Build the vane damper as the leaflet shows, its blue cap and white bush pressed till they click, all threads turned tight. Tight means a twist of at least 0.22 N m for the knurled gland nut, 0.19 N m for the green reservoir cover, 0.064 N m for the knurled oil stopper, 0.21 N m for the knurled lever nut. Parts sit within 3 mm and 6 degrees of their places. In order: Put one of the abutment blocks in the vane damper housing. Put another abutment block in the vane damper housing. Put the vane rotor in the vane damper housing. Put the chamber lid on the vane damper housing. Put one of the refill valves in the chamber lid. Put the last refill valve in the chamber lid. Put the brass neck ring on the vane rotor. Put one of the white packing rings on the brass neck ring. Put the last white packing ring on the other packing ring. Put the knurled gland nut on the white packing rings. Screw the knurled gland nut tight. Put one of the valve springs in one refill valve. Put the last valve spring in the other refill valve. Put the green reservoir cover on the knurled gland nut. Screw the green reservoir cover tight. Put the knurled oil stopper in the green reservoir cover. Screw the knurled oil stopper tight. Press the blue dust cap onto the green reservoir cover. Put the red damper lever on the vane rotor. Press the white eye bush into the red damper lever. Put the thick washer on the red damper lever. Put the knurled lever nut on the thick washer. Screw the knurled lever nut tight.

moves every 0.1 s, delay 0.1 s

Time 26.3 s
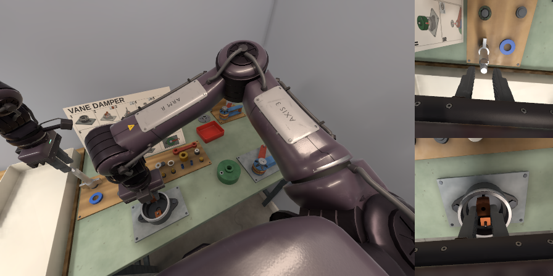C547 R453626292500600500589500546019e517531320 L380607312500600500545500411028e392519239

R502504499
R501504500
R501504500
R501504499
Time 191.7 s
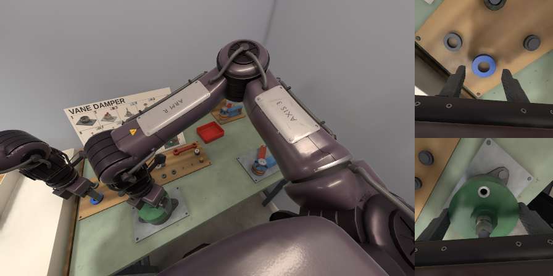C547 R456626289500600500590500456103e518530320 L391637298500600500595500469057e381538231

R502500498500526500500
R502500498500526500500e499504501
R502500498500526500500e498496498
R502500498500525500500e498495497
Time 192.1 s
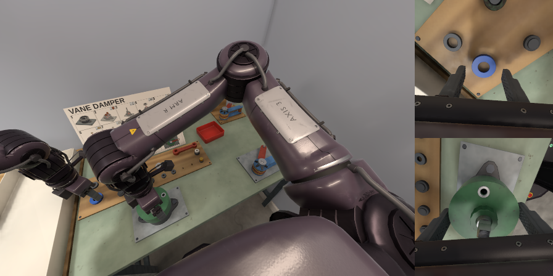C547 R456626288500600500565500424102e517531320 L390637298500600500595500469057e380538230

R502500499500519500500
R501499499500491500500e499503501
hold
hold
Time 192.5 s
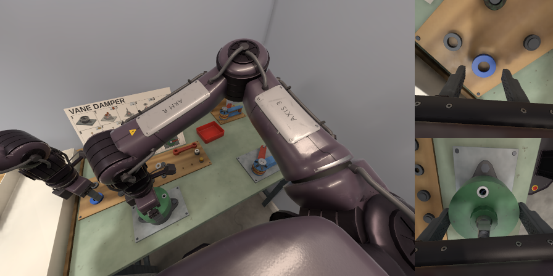C547 R456626289500600500559500419103e517530320 L390637298500600500595500469057e380538231

hold
hold
R501499499500503500500
R501499499500508500500
R501499499500512500500
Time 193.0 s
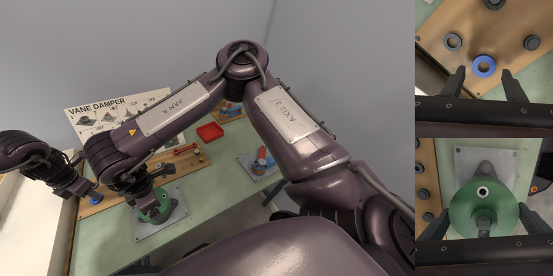C547 R456626289500600500557500418103e517530320 L390637298500600500595500469057e380538231

R501499499500512500500
hold
R502499500500504500500
hold
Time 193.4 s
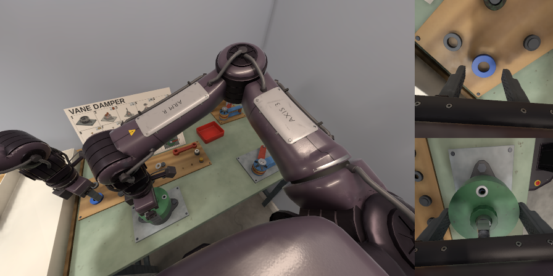C547 R455626288500600500548500412103e517531320 L390637298500600500595500469057e380538231

hold
hold
R502499500500502500510
hold
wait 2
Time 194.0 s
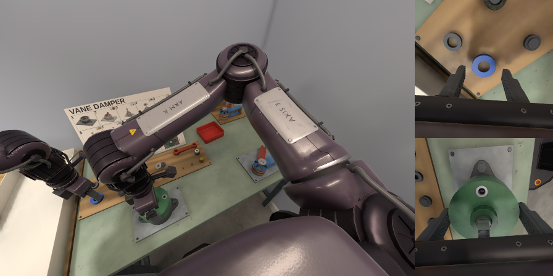C547 R456626289500600500547500412103e517531321 L390637298500600500595500469057e380538231

R501498499
R501492499e501489496
R501483499e503479492
R501469499e507476492
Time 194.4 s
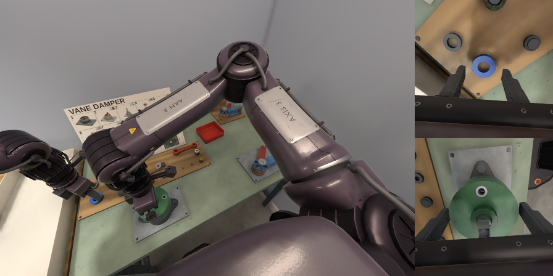C547 R456624289500600500546500411110e518529320 L390637298500600500595500469057e380538231

R502458499e511471490
R504460502500499500500e513469488
R505468505500497500460e513477491
R507480509500490500460e512487497
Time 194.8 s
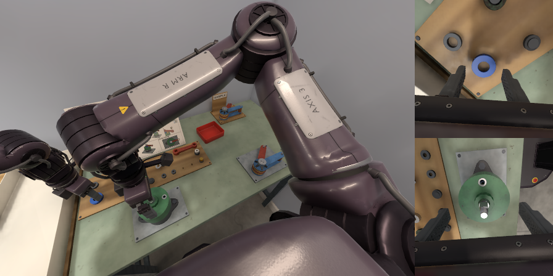C547 R456609289500600500546500411110e522516315 L390637298500600500595500469057e380538231

R509491512500483500460e512493500 L501499500
R514498518500475500460e516494502
R518501524500468500460e520495503
R520505527500464500460e521496503
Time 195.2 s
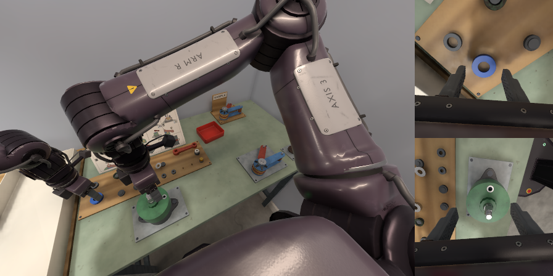C547 R460604295500600500567500426076e529512315 L390637298500600500595500469057e381538231

R521510527500461500461e519497503
R520513526500460500500e516499503
R519514527500459501500e514499502
R519515527500459501500
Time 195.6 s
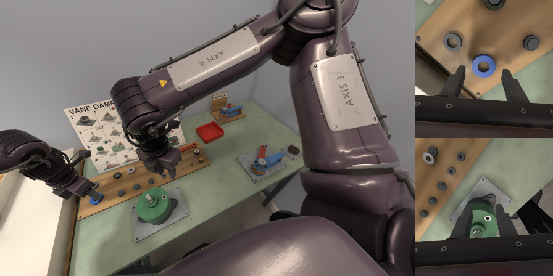C547 R468608307500600500597500475031e538510316 L390637298500600500595500469057e380538231

R520516527500460500500
R520516527500460500500
R520515528501460501500
R520515528501460501500e513516511
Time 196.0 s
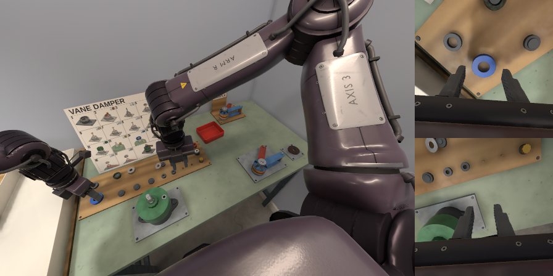C547 R476615320500600499593500536031e544511317 L390637298500600500595500469057e380538231

R520515527500459500500e516527518
R520517527500459500500e516528517
R520516528501460500500e515526514
R519515526501461500500e514525511
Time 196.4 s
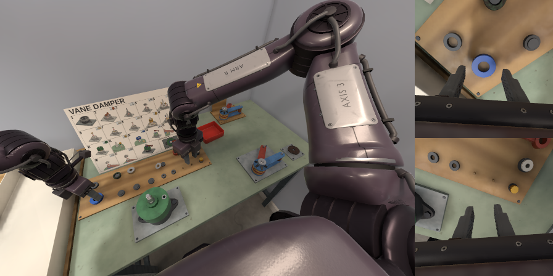C547 R484622332500600499555501584031e551519323 L390637298500600500595500469057e380538231

R517515523500464500500e512523509
R514515517500471500500e507519507
R510515512500479500500e502512505
R506515507500488500500e497510504
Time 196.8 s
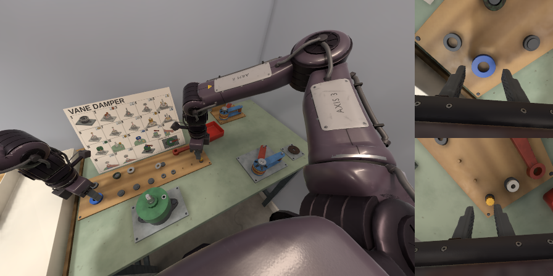C547 R491629343500600499505501600031e557528327 L390637298500600500595500469057e380538230

R503514503e497511504
R501509500e498511504
Re498505502
R501499499
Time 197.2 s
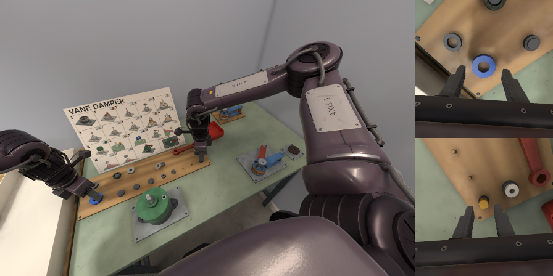C547 R492635345500600499494501600031e557533328 L390637298500600500595500469057e380538230

hold
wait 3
R500500499
hold
hold
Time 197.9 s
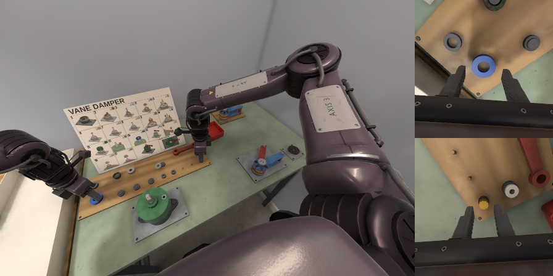C547 R492635345500600499495501600031e557533328 L390637298500600500595500469057e380538230

hold
R501505498501501500500
R501510498
R501512499
R501512500
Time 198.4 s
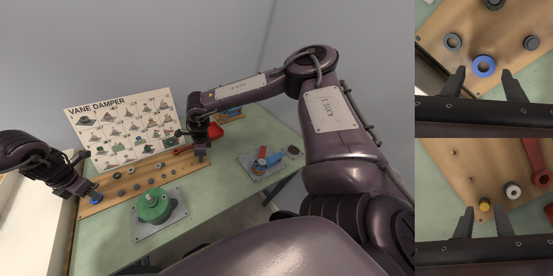C547 R492638345500600500495500600031e557534329 L390637298500600500595500469057e380538230

R501507499
hold
hold
R501499499500500501469
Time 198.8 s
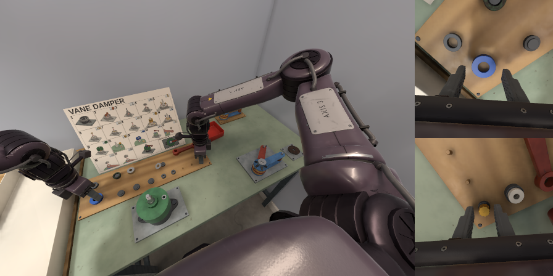C547 R492641345501600500495500600031e556536329 L390637298500600500595500469057e380538230

hold
hold
hold
R500500499
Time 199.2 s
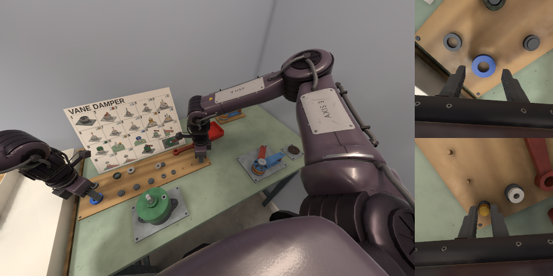C547 R492641345500600500495500600016e557536329 L390637298500600500595500469057e380538230

hold
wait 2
R501498499
R501492499
R500484498
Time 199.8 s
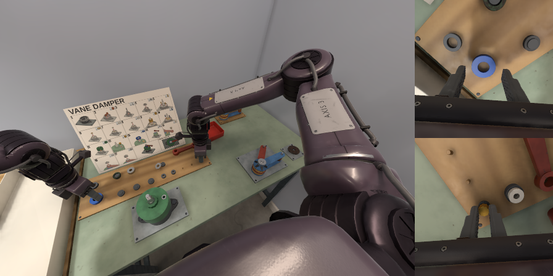C547 R492640345500600500495500600016e556536329 L390637298500600500595500469057e380538230

R497474493
R493466486
R488466476
R483470467
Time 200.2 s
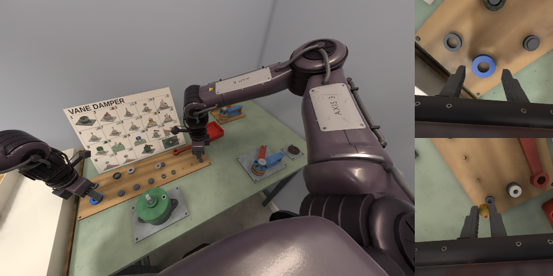C547 R490628341499600500496500600016e558531328 L390637298500600500595500469057e380538230

R480471463e483484495
R479471462
R479471461
R480472461e478477488
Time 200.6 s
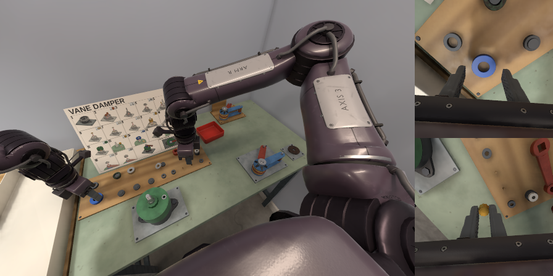C547 R481616324500600500495500600016e553524325 L390637298500600500595500469057e380538231

R480472462e477474485
R480473461
R479478460
R479484460e473483485
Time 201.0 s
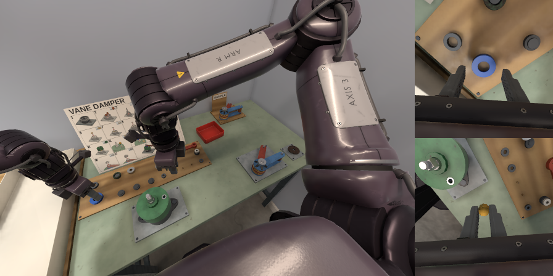C547 R471604307500600501495499600016e544514320 L390637298500600500595500469057e380538231

R482495466e474486485
R487506474500500500500
R494515484
R498520493
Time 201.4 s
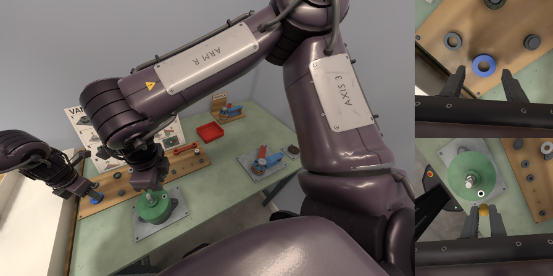C547 R464603294500600501495499600016e534510315 L390637299500600500595500470057e380538231

R501523498
R502522500
R502519500
R501515499
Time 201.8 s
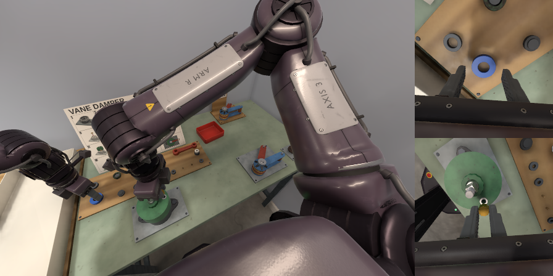C547 R464613293500600500496500600016e529515317 L390637298500600500595500469057e380538231

R501508499
hold
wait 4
R502500500
hold
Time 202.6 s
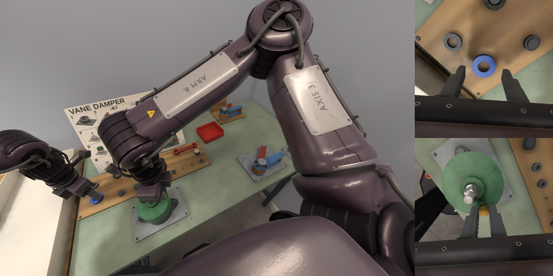C547 R464616293500600500496500600016e528517318 L390637298500600500595500469057e380538231

R502499500
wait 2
R501500499
R501502499
R501503499
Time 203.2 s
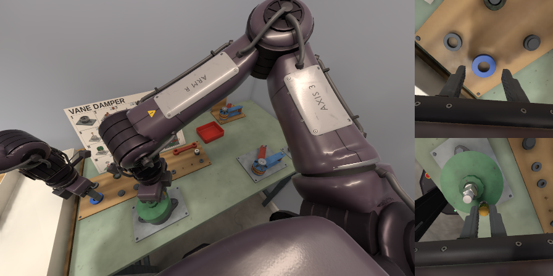C547 R464617293500600500495500600016e528517318 L390637298500600500595500469057e380538231

R501504499
R501503499
R501499499
hold
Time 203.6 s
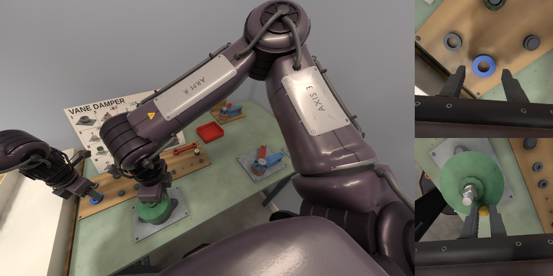C547 R464618293500600500496500600016e527518318 L390637298500600500595500469057e380538231

hold
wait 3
R501499499500511500500
R501499499500525500500
R501499499500539500500
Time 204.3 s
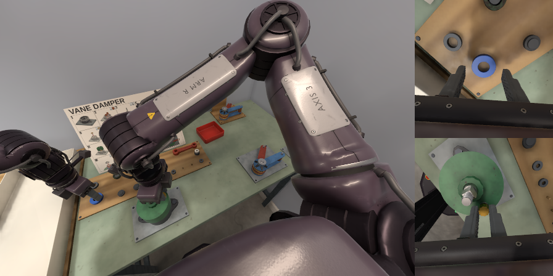C547 R464618293500600500502500600016e527518318 L390637298500600500595500469057e380538231

R501499499500549500500
R501499499500553500500e500511506
R501499499500554500500e500507504
R501499500500555500500e500501500
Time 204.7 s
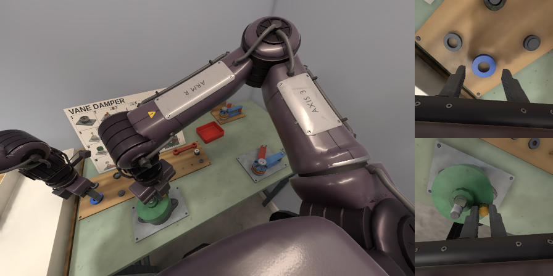C547 R464618293500600500566500575016e527523321 L390637298500600500595500469057e380538231

R502499500500555500500
R502499500501554500500e499501500
R502499500500554500500e498497498
R502500499500554500500e499500500
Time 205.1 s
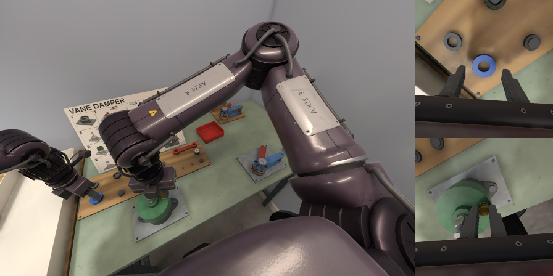C547 R464618293500600500600500502016e528524322 L390637298500600500595500469057e380538231

R502500499500555500500e499499499
R502499499500555499500
R502499499500554499500e498501500
R502499499500554500500e500498499
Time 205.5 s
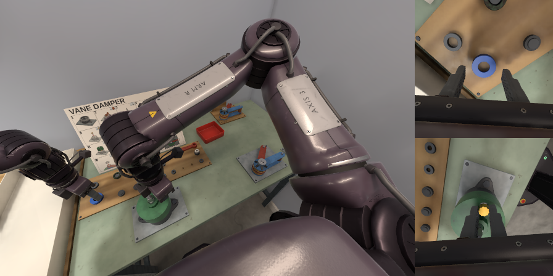C547 R464618293500600500568500427016e528524322 L390637298500600500595500469057e380538231

R502499499500554500500
R502499499500554500500e500500500
R502499499500552500500e499498499
R502499499500543500500
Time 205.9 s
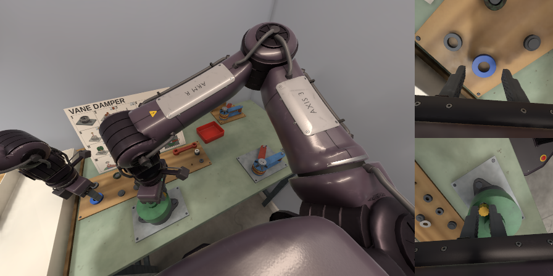C547 R464618293500600500492500400016e528523321 L390637298500600500595500469057e380538230

R502499499500531500510
R502499499500517500509
hold
hold
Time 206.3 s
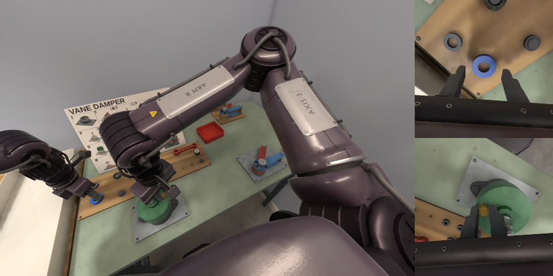C547 R464618293500600500446500416016e528526322 L390637298500600500595500469057e380538231

hold
hold
R501500500500498500500
R501500500500488500500e499495497
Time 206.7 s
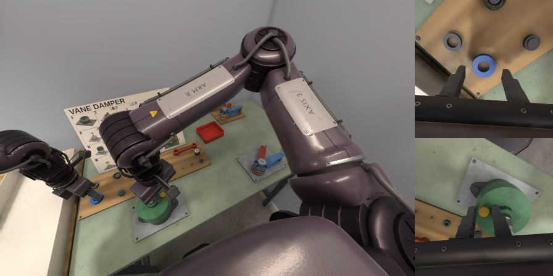C547 R464618293500600500446500416025e528526323 L390637298500600500595500469057e380538231

R501499499500475500500
R502499499500460500500
R502500499500449500500e499489494
R501500500500444500500
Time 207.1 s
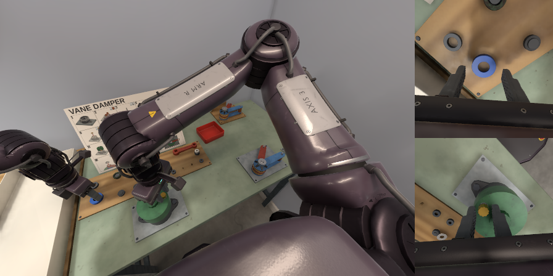C547 R464618293500600500480500402025e528523321 L390637298500600500595500469057e380538231

R501499500500443500500
R501499499499443500500e499487492
R502499499500443500500
R502499499500443501500
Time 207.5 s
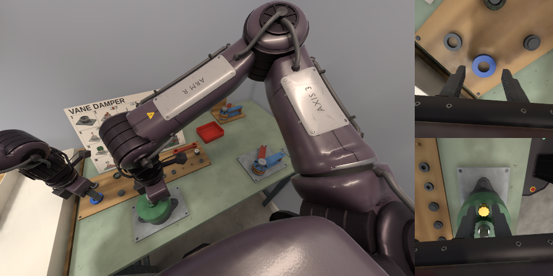C547 R464618293501600500562499421025e527517318 L390637298500600500595500469057e380538231

R502500499500443501500e498487490
R502500500500443500500
R501499500500443500500
R501499500500443500500e497487488
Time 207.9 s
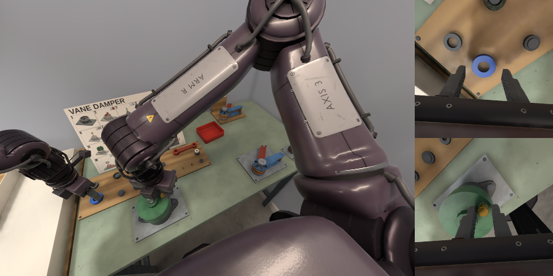C547 R464618293501600500600499497025e526511313 L390637298500600500595500469057e380538231

R501499500500443501500
R501499499500443501500
R502500499500443500500e496488486
R502500500500443500500
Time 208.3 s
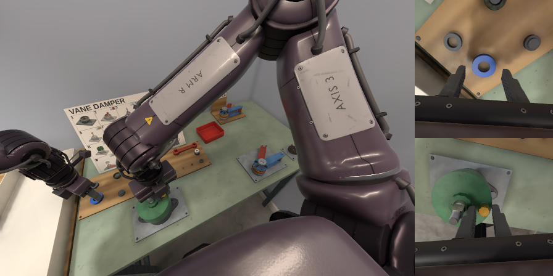C547 R464618293500600500566500575025e526506308 L390637298500600500595500469057e380538231

R501499500500443500500
R501499499499444500500e495489485
R501499499499443500500
R501499500500443501500
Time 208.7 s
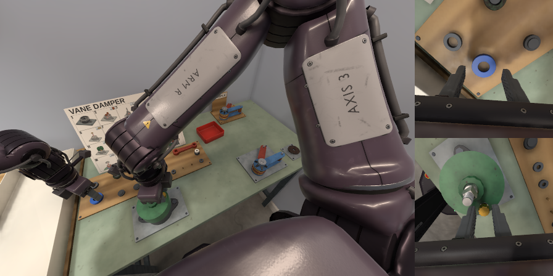C547 R464618293500600500485500599025e524500301 L390637298500600500595500469057e380538231

R502500499500443501500e494491483
R502500499500443500500
R501499499500444500500e496497492
R501499500500444500500e499501501
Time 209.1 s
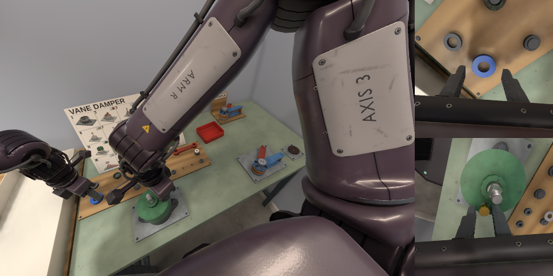C547 R464618293500600500414500551025e522495293 L390637298500600500595500469057e380538231

R501500500499445500500e499501501
R502500500499455500500
R502499499500468500475
R501499499500483500500
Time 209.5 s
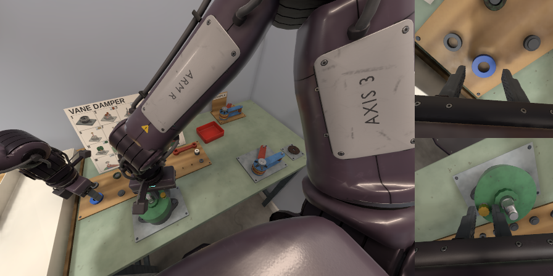C547 R464618293500600499403500475025e522495292 L390637298500600500595500469057e380538231

R501499499
hold
hold
hold
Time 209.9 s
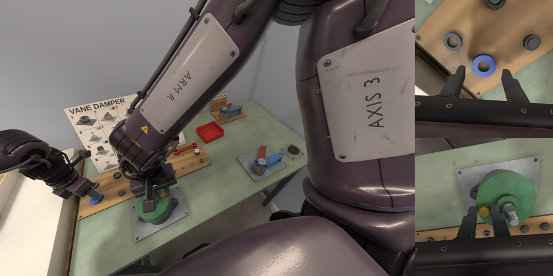C547 R464618293500600499408500461017e521494291 L390637299500600500595500469057e380538231

hold
hold
R502500500500512500500
R502500500501526500500
R502500500501540500500
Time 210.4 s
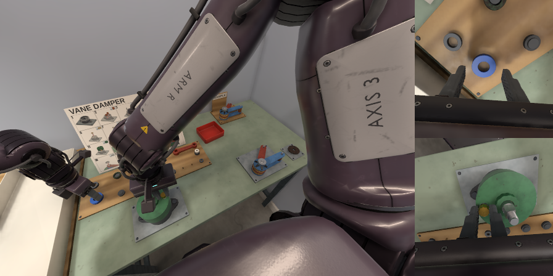C547 R464618293500600499405500468016e522495291 L390637299500600500595500469057e380538231

R502500500500551500500
R502500499500556500500
R502500499500557500500
R502500499500557500500e502511516
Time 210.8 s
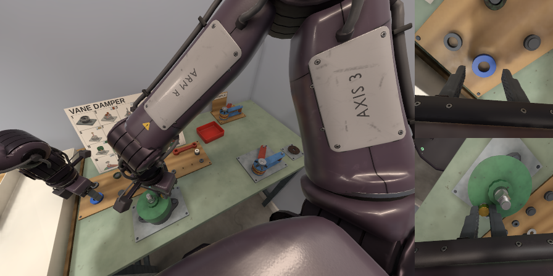C547 R464618293500600500408500539016e524498299 L390637299500600500595500469057e381538231

R502500499500557500500
R502500499500557500500
R502500499500557500500
R502500499500557500500e501512512
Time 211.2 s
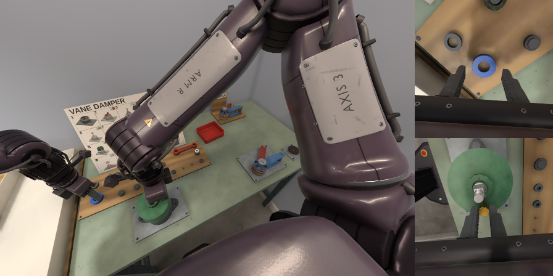C547 R464618293500600500471500596016e526504306 L390637298500600500595500469057e381538231

R502500499500557500500
R502500499500557500500
R502500499500557500500
R502500499500556500500e499513510
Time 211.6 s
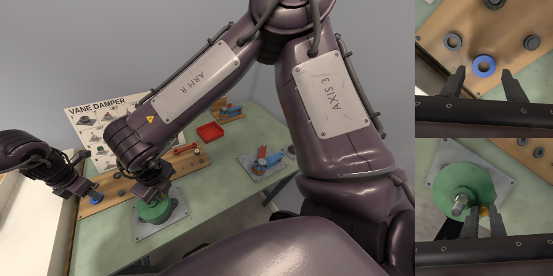C547 R464618293500600500555500584016e527509312 L390637298500600500595500469057e381538231

R502500499500556500500
R502500499500557500500
R502500499500557499500e499514509
R502500499500557499500
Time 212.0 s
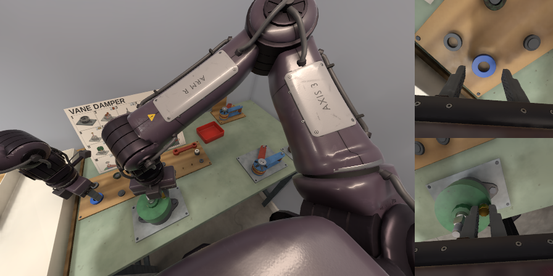C547 R464618293500600501599500512016e527515317 L390637298500600500595500469057e380538231

R502500499500557500500e500513508
R502500499500557500500
R502500499500557500500
R502500499500557500500e500513507
